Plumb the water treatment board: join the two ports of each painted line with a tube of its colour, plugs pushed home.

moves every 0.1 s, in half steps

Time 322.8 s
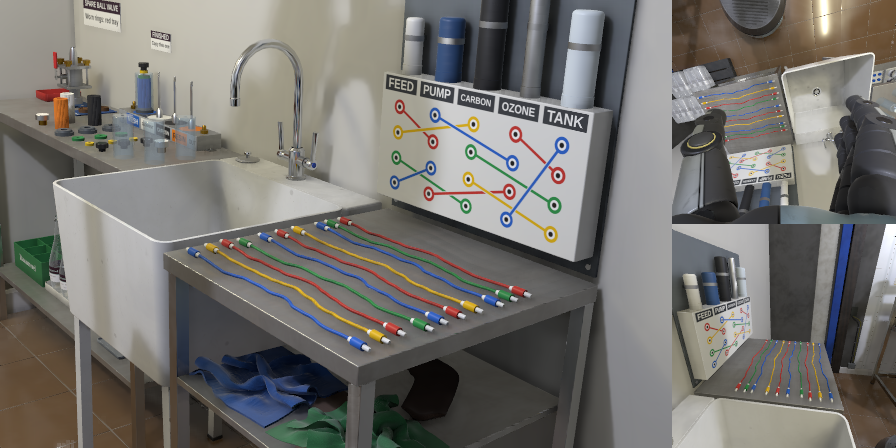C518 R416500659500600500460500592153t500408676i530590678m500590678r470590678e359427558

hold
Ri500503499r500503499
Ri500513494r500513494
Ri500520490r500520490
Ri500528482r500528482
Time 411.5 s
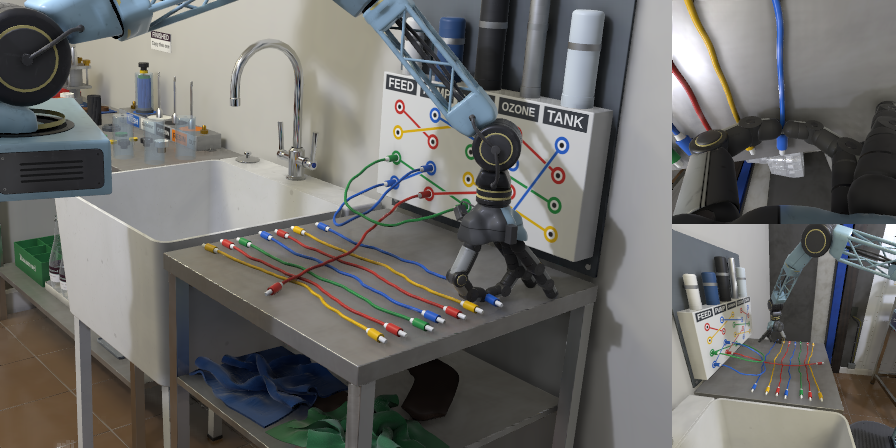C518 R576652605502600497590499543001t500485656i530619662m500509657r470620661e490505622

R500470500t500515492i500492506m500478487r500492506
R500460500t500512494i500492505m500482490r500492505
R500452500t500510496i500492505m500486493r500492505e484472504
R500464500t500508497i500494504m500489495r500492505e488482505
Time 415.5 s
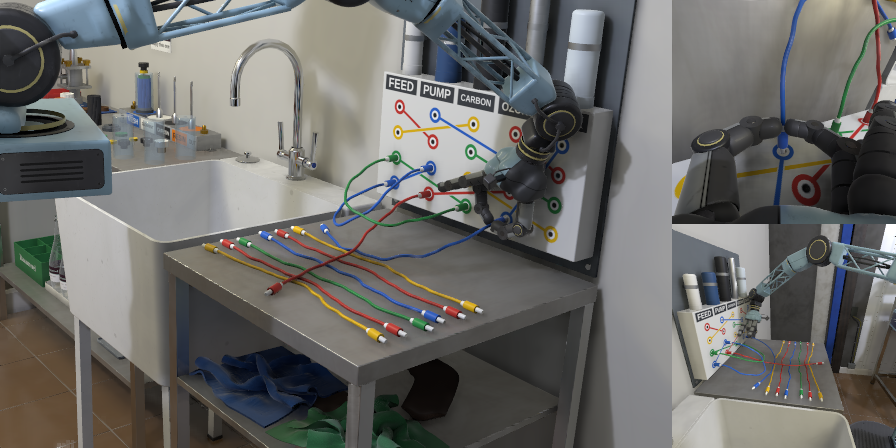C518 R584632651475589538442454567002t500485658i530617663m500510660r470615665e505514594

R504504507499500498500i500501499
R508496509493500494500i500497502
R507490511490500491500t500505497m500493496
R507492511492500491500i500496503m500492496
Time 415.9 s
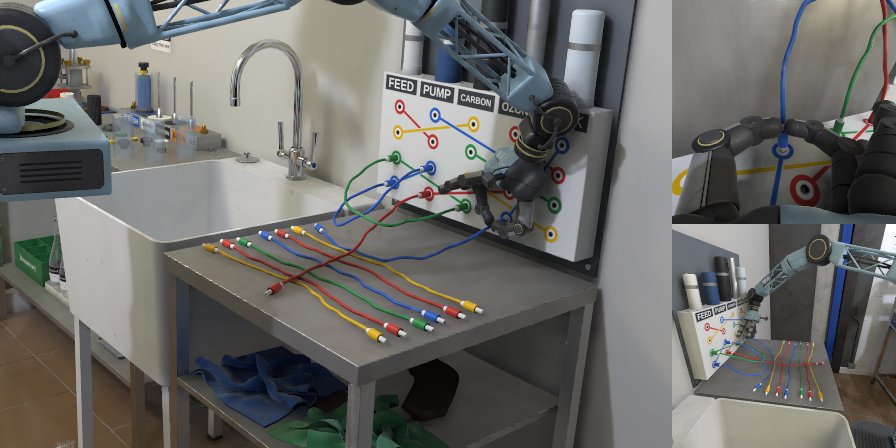C518 R585632652478591535440459569001t500486658i530616664m500510661r470615665e504513597

Rt500506497m500492495
Rm500491495
Rm500490494
Rt500507496m500489494
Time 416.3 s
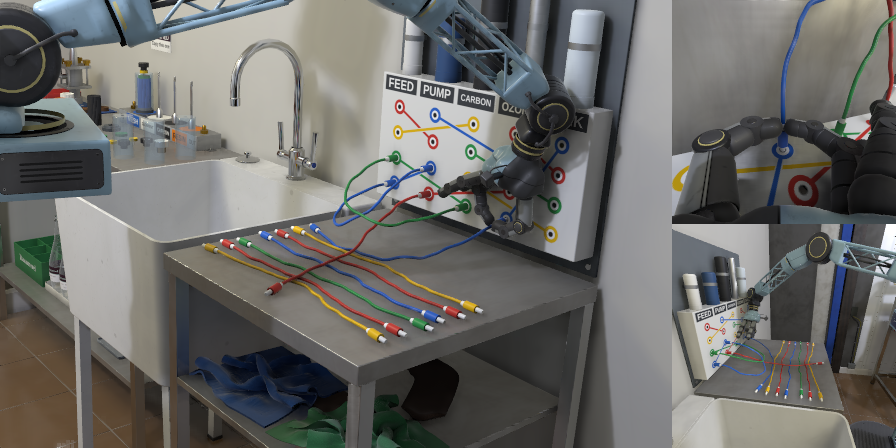C518 R585632652479592534440461570001t500486658i530614665m500510661r470615665e504512598

R503490505499500498500i500499501m500489493r500499500
R503482505499502496500
R503480505502500494500t500508495i500498501m500487492r500498501
R505488506504496493500
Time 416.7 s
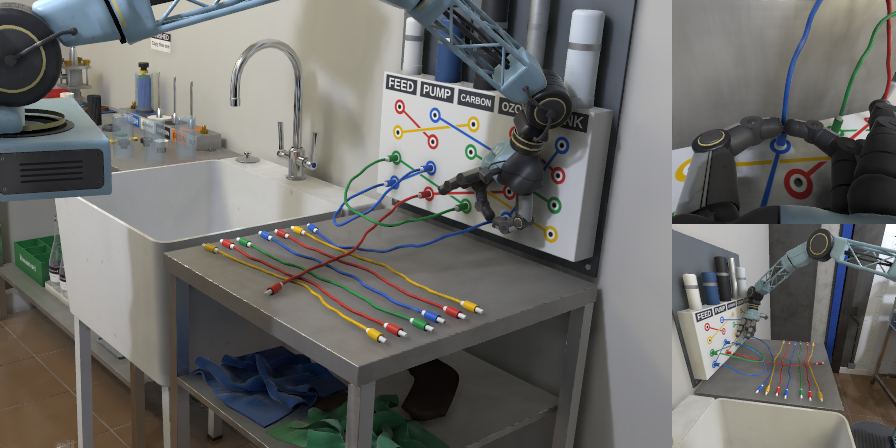C518 R585630652482592534439462570001t500486659i530613666m500510660r470614665e503508597

R508492509510494488500t500510494i500498501m500486491r500498502
R513494512513494485500
R516492515510494488500t500511493i500499501m500484490r500497502
R519490520506496493500
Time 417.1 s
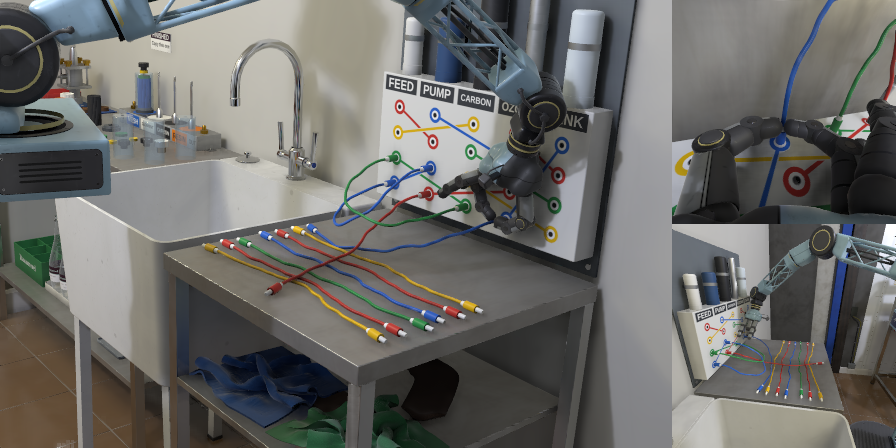C518 R586630652487591539434463565001t500486659i530611667m500510660r470612667e503506594

Rt500512492i500498501m500483489
R518490518t500513492i500498502m500482489r500498501
R514492515
R514494515t500514491i500498501m500481487r500498501
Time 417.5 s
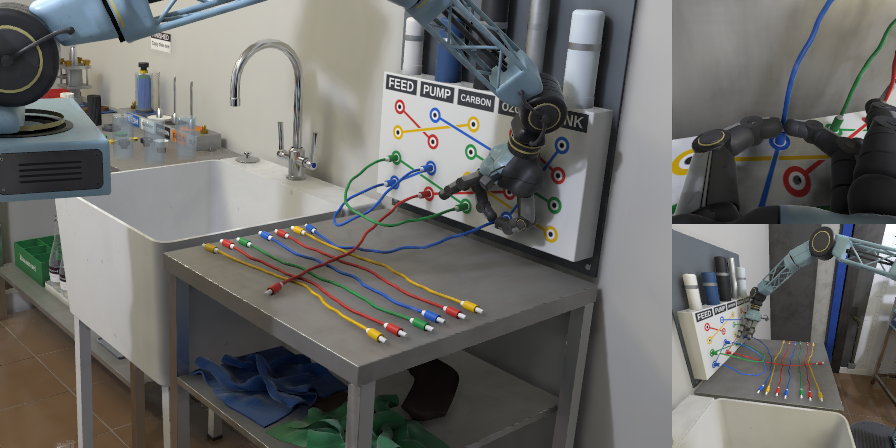C518 R587631653487591540434462565001t500486659i530610669m500510661r470609669e503507594

R511494512501500498500i500499500m500480487
R505492506498500499500t500514491m500479486r500498501
R501494502495500503500t500515490i500498501m500478485
R500496500494502507500
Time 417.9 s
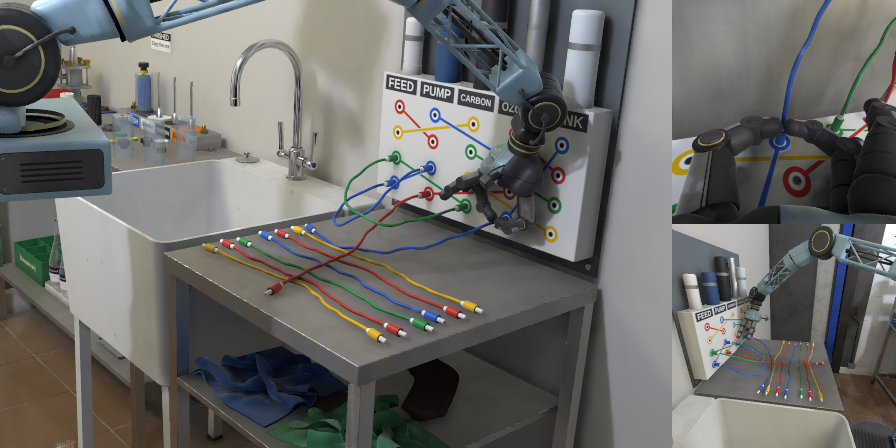C518 R587630653486592538435463566001t500486659i530608669m500510661r470607670e503507595

R500498500494504507500t500516489i500497502m500477484r500498501
hold
Rt500517489i500497502m500476483r500497502
Rt500517488i500497502m500475482r500497502
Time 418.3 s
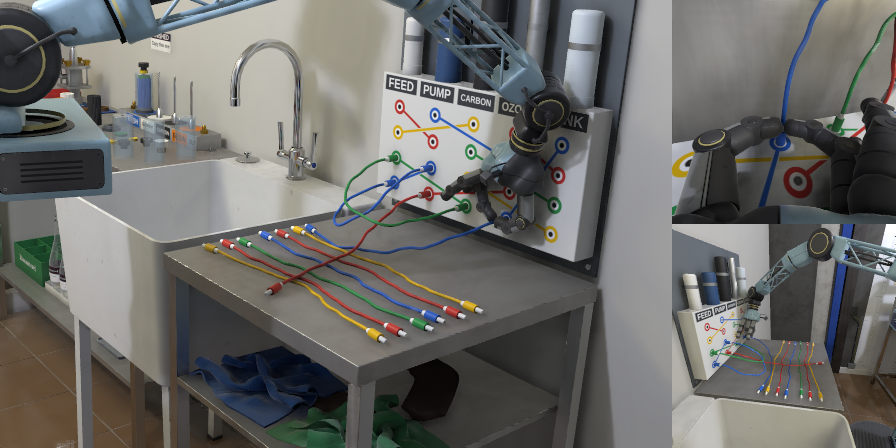C518 R586631653484592536437463568000t500486659i530605671m500510661r470605671e503508596

Rt500518488
Rt500514490i500502499m500479485r500502499
Rt500505495i500512492m500492493r500506497
Rt500496498i500516489m500505498r500517489
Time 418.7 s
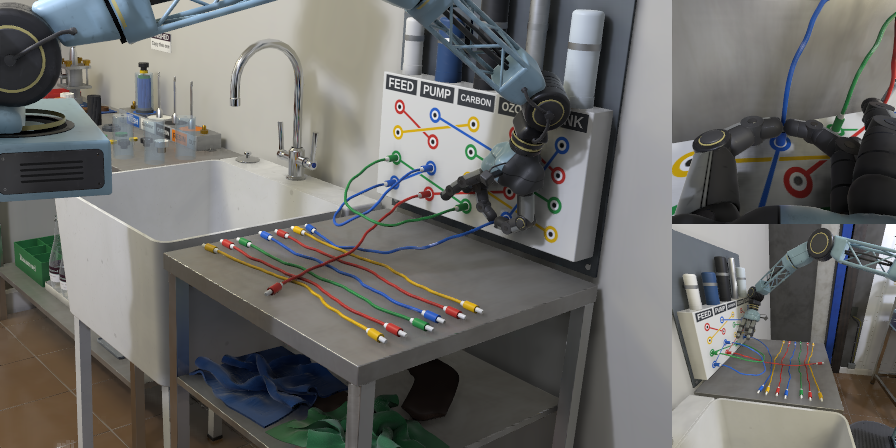C518 R586631653484592536437463568001t500486659i530610668m500510660r470608670e503508596

Rt500493499i500516489m500509500r500518487
Rt500493499i500512490m500509500
Rt500495500i500507494m500506501r500506494
Rt500498500m500502500r500505496
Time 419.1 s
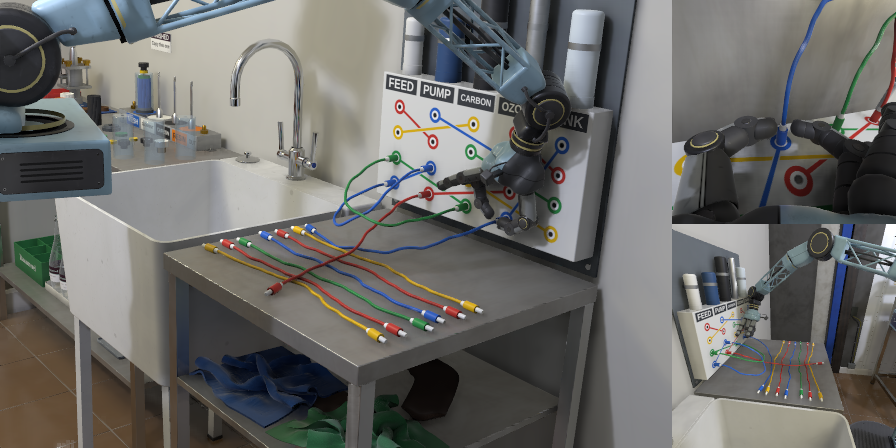C518 R587630652484592536437463568016t500479658i530624657m500518660r470620661e503508596

R498500499
R496500499r500503497
R495500496r500504496
R488496490t500501500
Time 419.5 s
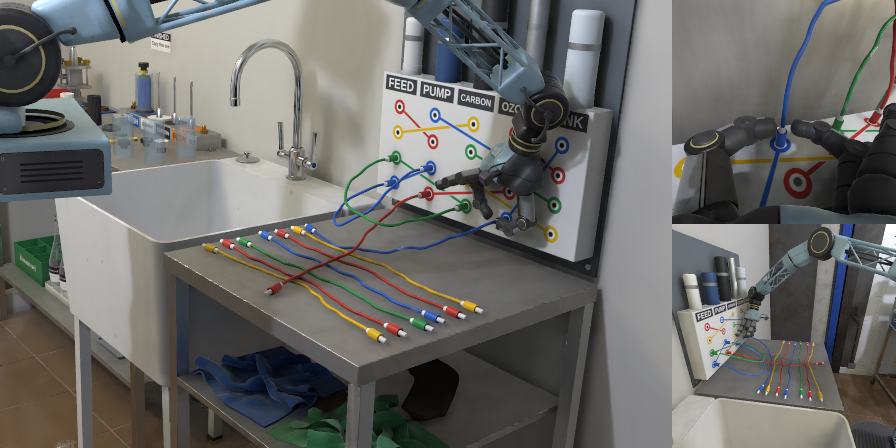C518 R586630652484592536437463568016t500479658i530625657m500519660r470621660e503507596

R482490484r500503497
R470474474r500503497
R458454467e471424485
R439450453495498496500r500503497
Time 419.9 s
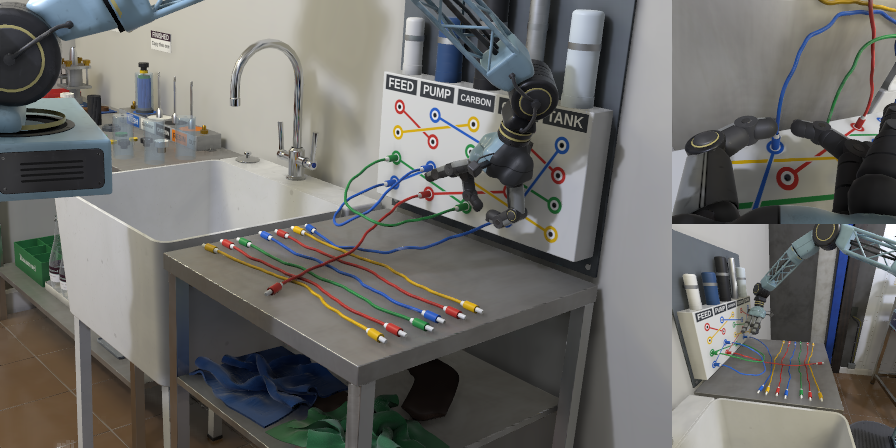C518 R578623646485592536437464568016t500480658i530625657m500518660r470620661e499496593

R424460440487498494500
R413476435483506495500
R408488437481522494500r500503497
R404498442480538496500e428418524
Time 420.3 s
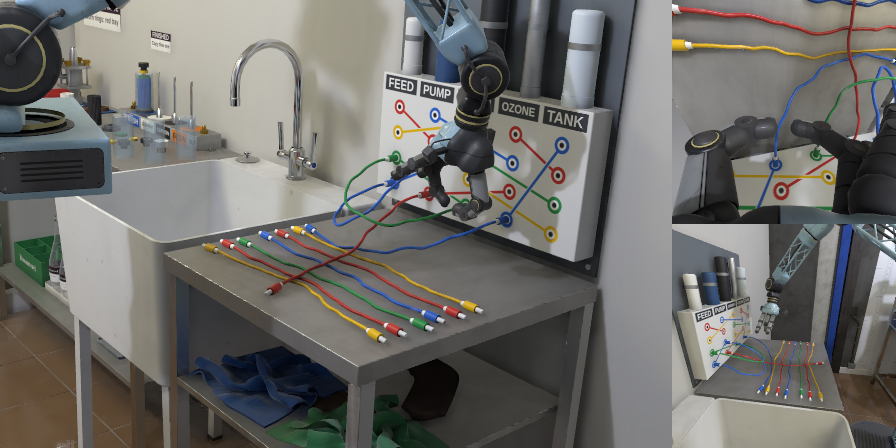C518 R559619632494596525443475579016t500480658i530625657m500518660r470618663e486474591

R405506453484556499500r500503497e429432535
R413510464487568500500r500507494e435446537
R419512470491572502500e441458539
R424512473493572502500
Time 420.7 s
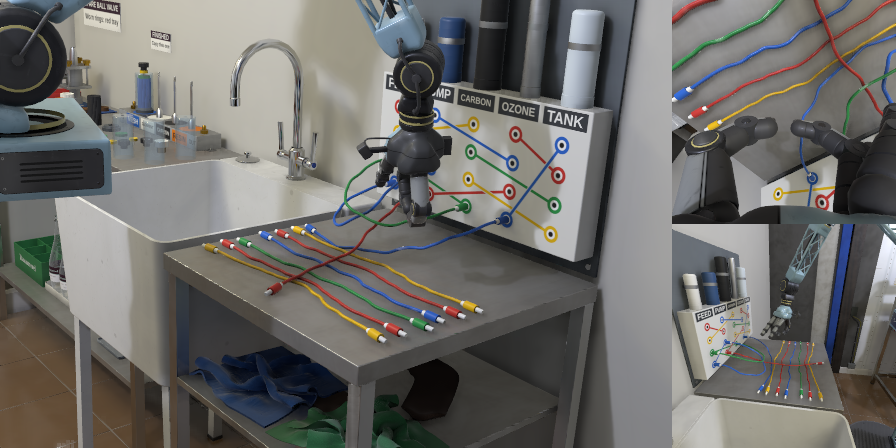C518 R540622624505598519490482598016t500480658i530625657m500518660r470623659e472461598

R429514479493574502500
R433514480493574504500
R434512483494572505500
R436514483497572503500
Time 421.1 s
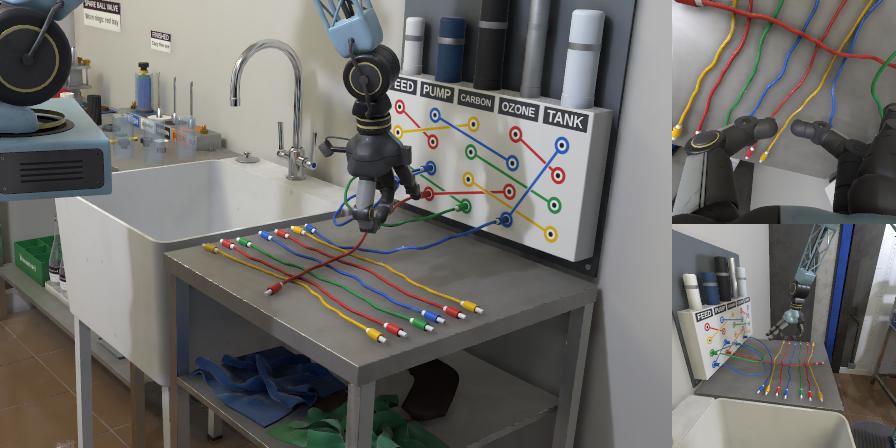C518 R526625619511599511545485588016t500480658i530625657m500518660r470625657e461457607

R436514483497572503500e456496556
R436514483497572503500e454502564
R436514485497572503500
R436514483499572504500
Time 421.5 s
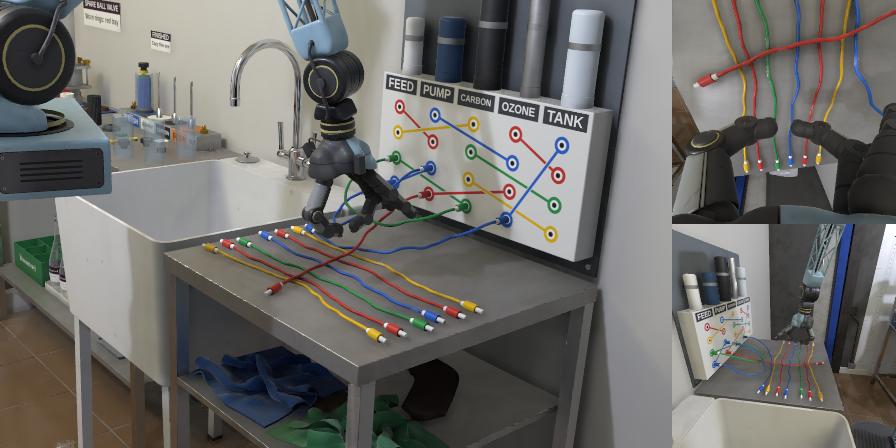C518 R512628616512599503585488551016t500480658i530625657m500518660r470625657e452456618

R439514482499572504500
R438514484499574504500
R436514485501574504500e461516555
R436514483501572504500e464516550
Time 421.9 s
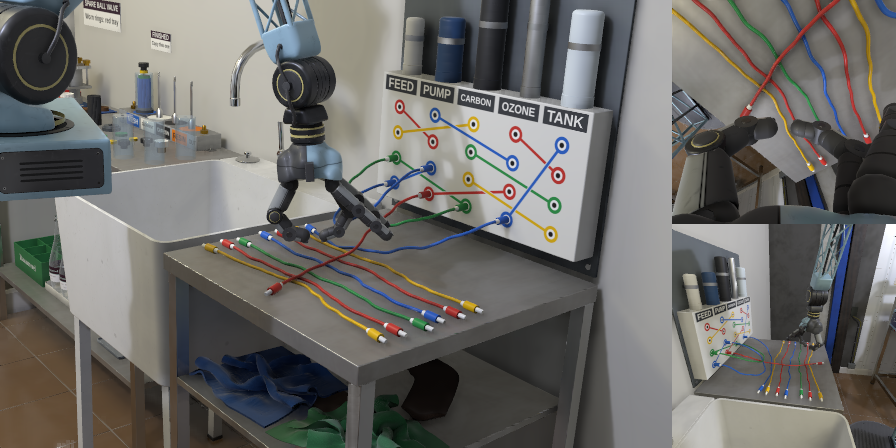C518 R498631612510600498599490496016t500480658i530625657m500518660r470625657e444457628

R441514482501570504500e470514539
R444514483501564504500e476512531
R452512486501554502500e482510524
R465508490499538502500e489506516
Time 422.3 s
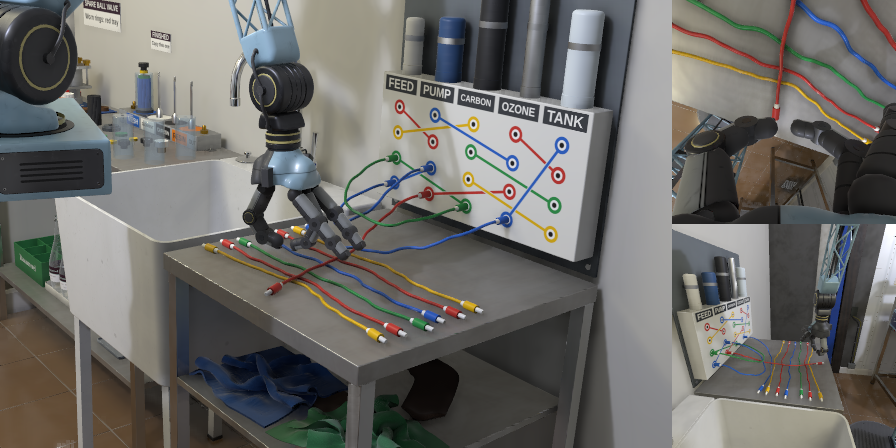C518 R486633608506600495588493452016t500480658i530625657m500518660r470625657e439460635

R483504495499518502500e495504509
Re499502504
hold
hold
R499522502502496499500
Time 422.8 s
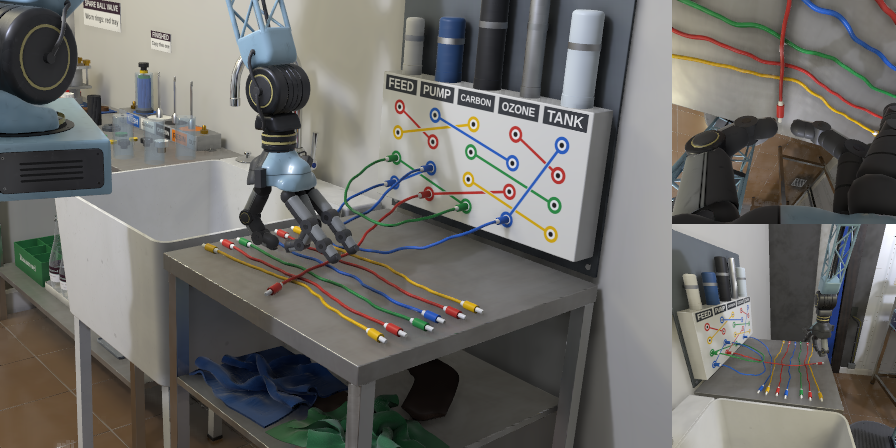C518 R485634608505600495585493449016t500480658i530625657m500518660r470625657e438460636

R499542502503494497500e556516479
R502550501502494499500e558526486
R498548501502492499500e540538512
R498546501e518548539
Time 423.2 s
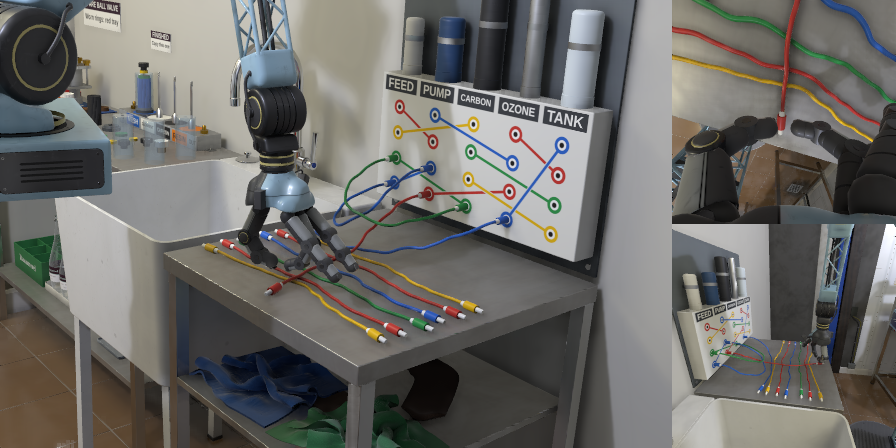C518 R485643609506600497587493452015t500480658i530625657m500518660r470625657e449466634

R501542502502498499500e507550548
R502534501e504544541
R501528498501500498500e504536530
R500518500
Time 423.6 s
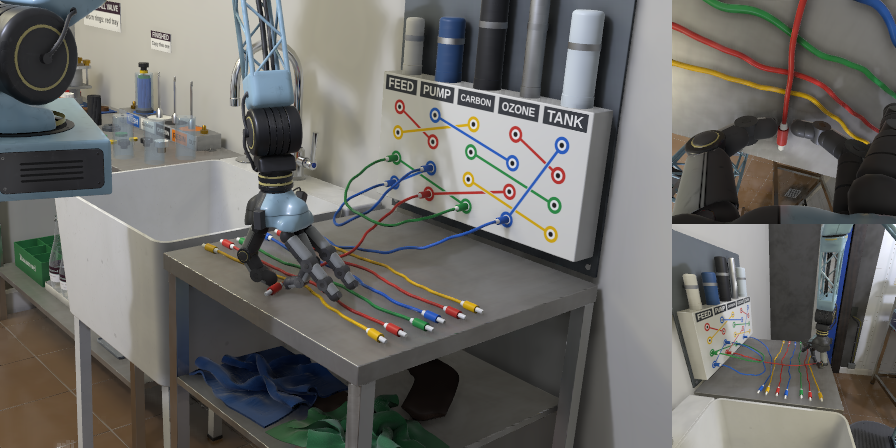C518 R485652609507600498588492454015t500480658i530625657m500518660r470625657e451476643

hold
R500502500t500499501
hold
Rt500498502
R501502498t500502501m500496500
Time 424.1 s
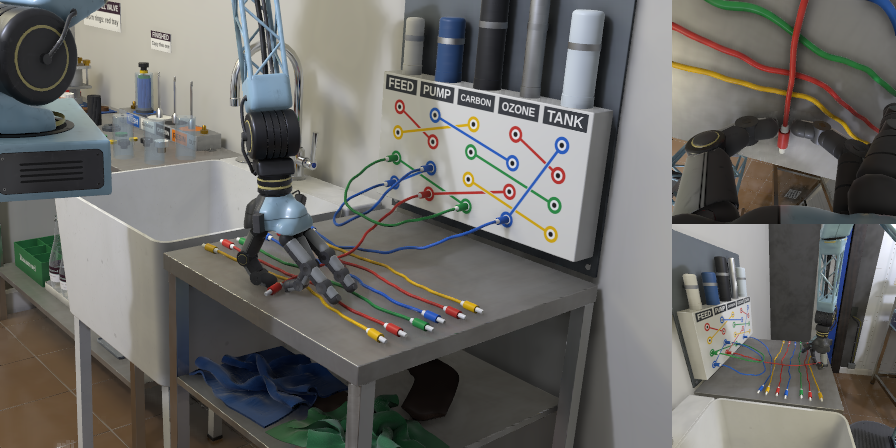C518 R485653609508600498588492454015t500481657i530625657m500518660r470625657e451477643

Rt500503501m500495500
Rm500495500
R501502498t500503501m500495500
Rt500502499i500499501m500493496r500499501
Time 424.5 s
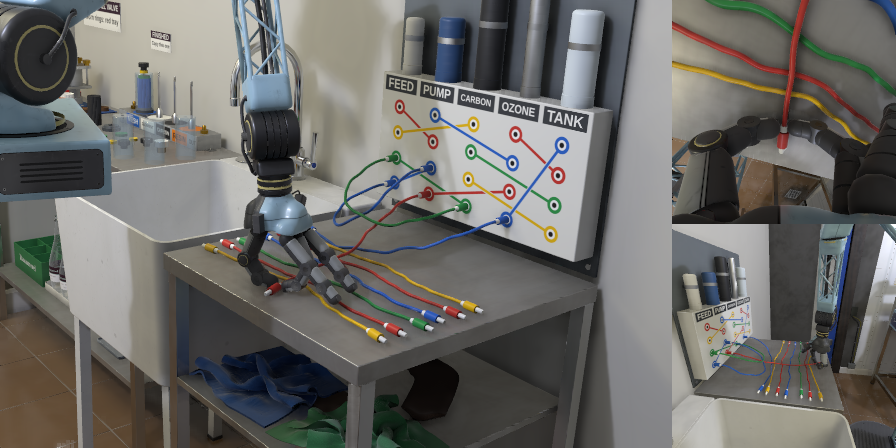C518 R485653609508600498588492454007t500484657i530625657m500514660r470625657e451477643

Rt500509495i500493506m500482488r500496503
R501498498t500516490m500473480r500492506
R501490498t500519489i500492506m500470478r500492507
R500478500i500492506r500492506
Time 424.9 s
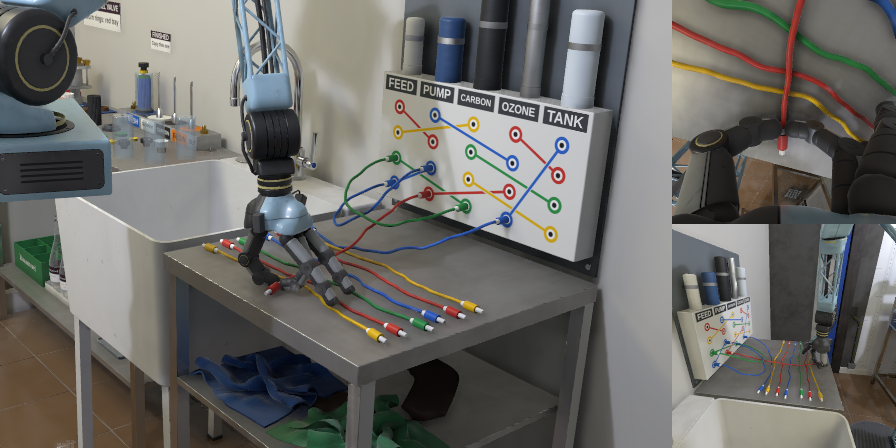C518 R485652609508600498588492454001t500486655i530618662m500510658r470618662e451476643

R500470500i500492506r500492506
R500462500t500518489i500492505m500470478r500492506
R500454500i500492505r500498502
R500462500t500519489i500492505
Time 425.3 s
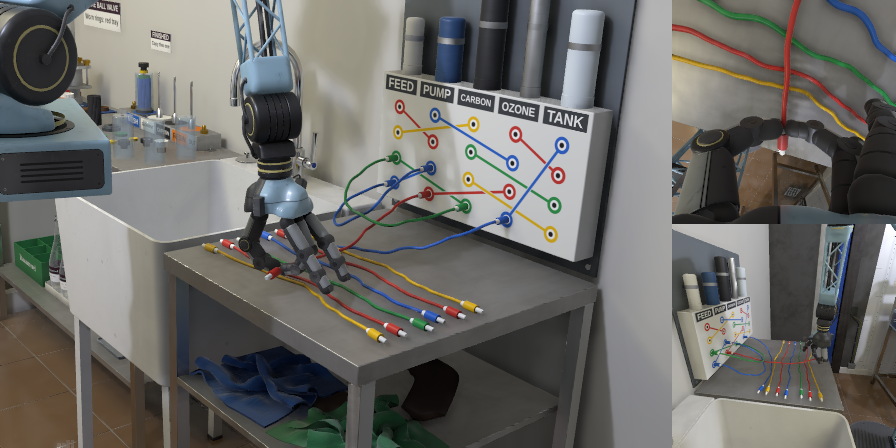C518 R485644609508600498588492454000t500487656i530608669m500510659r470608671e449466635

R500482500t500519488i500492505m500469477
R500498500i500492505r500499500
Ri500493504r500498501
Rr500496502
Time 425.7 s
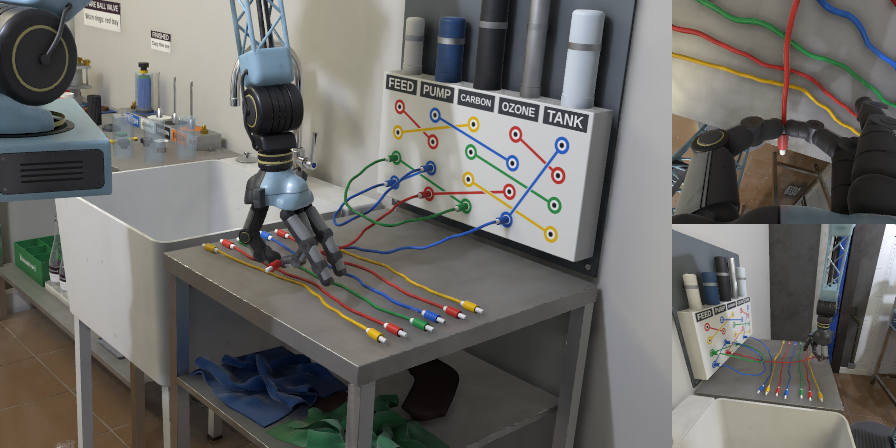C518 R485642609508600498588492454000t500487656i530599675m500511659r470607671e448464632

R510488501500492500500r500495503
R524468505498478499500e478482498
R535450508496466501500r500495502e458476506
R542440513496458501500e450476506
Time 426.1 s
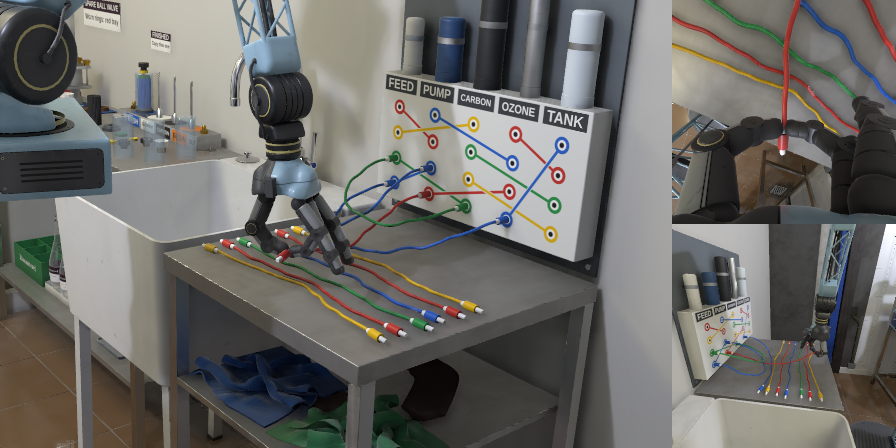C518 R490635610508600498594492468000t500487656i530597676m500510659r470602674e444460632

R550438513496452499500e456476501
R559442511496440499500r500495502e471478491
R564450515496432499500
R564460515496428499500
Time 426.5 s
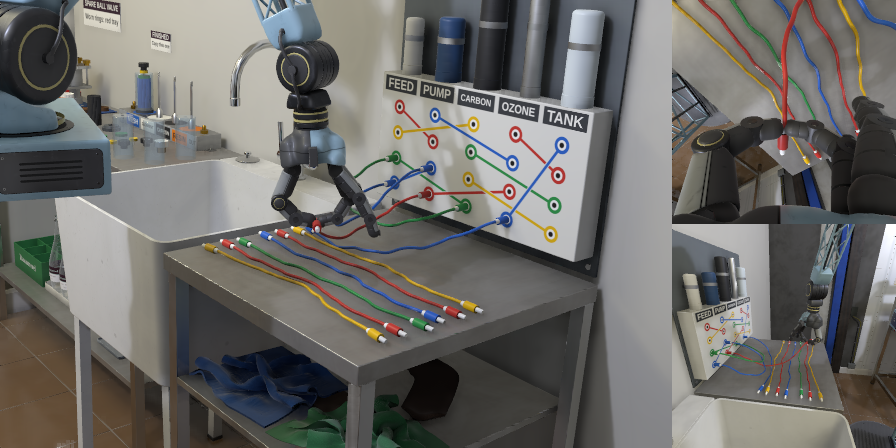C518 R502623613509600499599491512000t500487656i530597676m500510659r470596675e438455629

R562466514497428497500
R561474514499428498500
R561478514499428498500e532492462
R561480514499428498500e534496464
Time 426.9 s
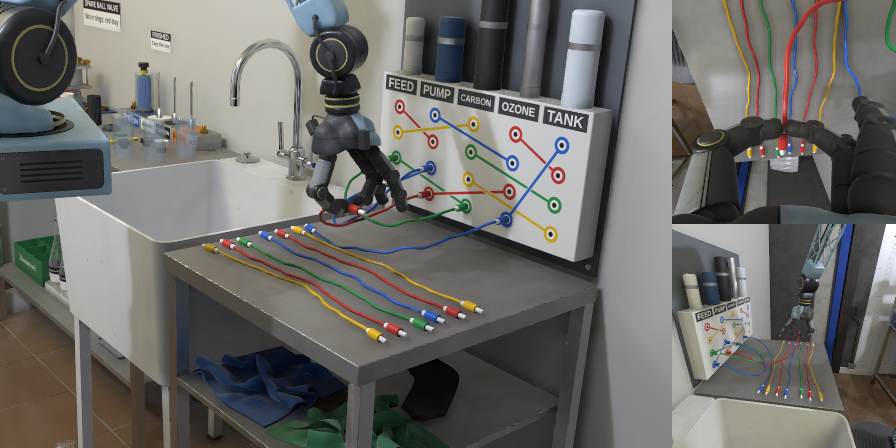C518 R516616616511599502577490563000t500487656i530597676m500510659r470595676e443452621

R557484513501428498500e539498459
R557486511501428498500
R559486511501428498500
R558488515501428498500
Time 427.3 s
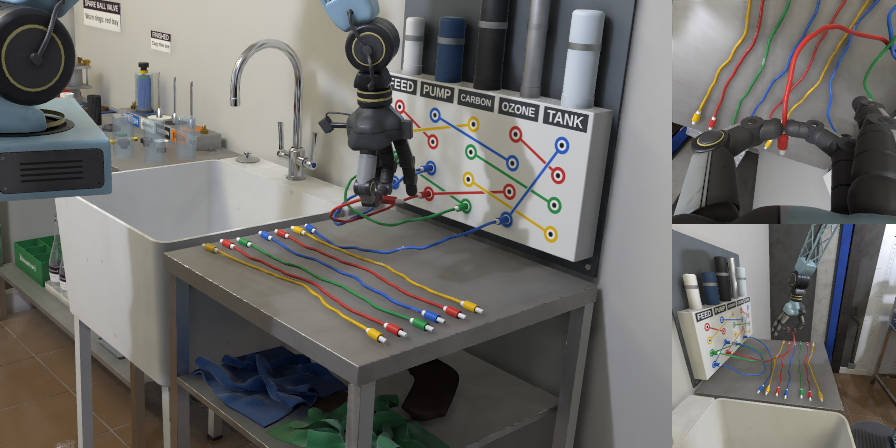C518 R528613619509599507532490594000t500487656i530597676m500510659r470595676e452452612

R560488516501428498500
R564488517501428498500e545518469
R569490521502428499500e548524473
R574492526502428501500
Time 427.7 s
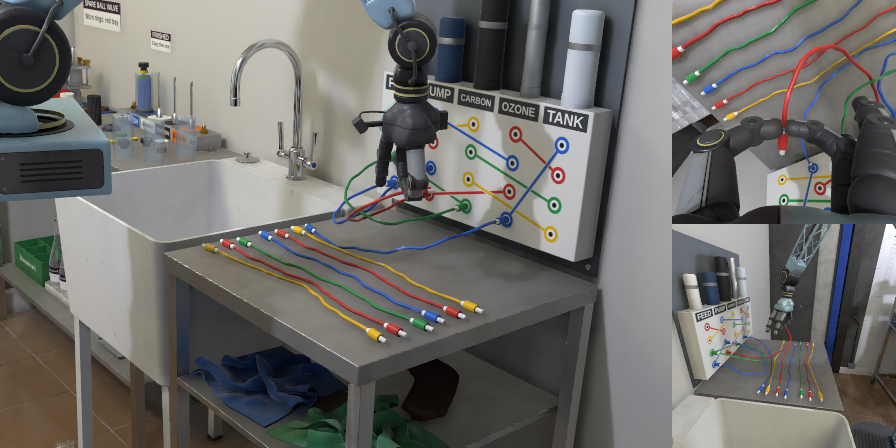C518 R541611622505599511484490598000t500487656i530597676m500510659r470595676e462456606

R582494533502432501500
R593498546504442501500
R599504561504456501500e566570509
R598514571503476503500
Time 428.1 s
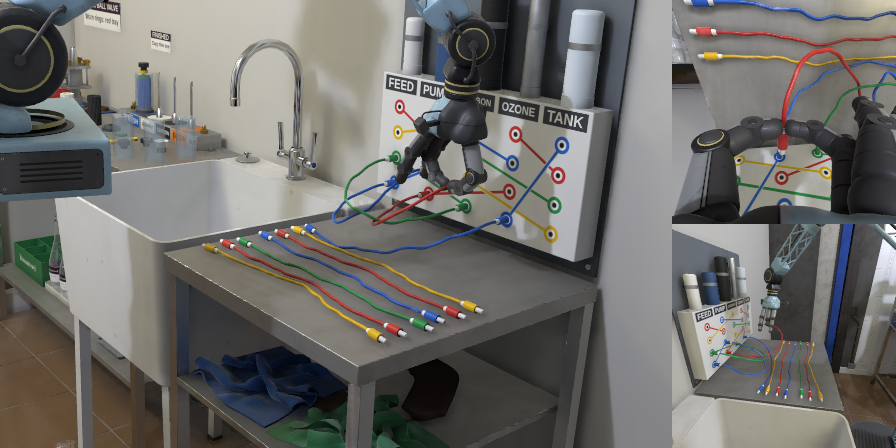C518 R562610632497599513438488577000t500487656i530597676m500510659r470595676e476469604

R587522572501494504500
R570526558501500502500
R553528545
R538526532
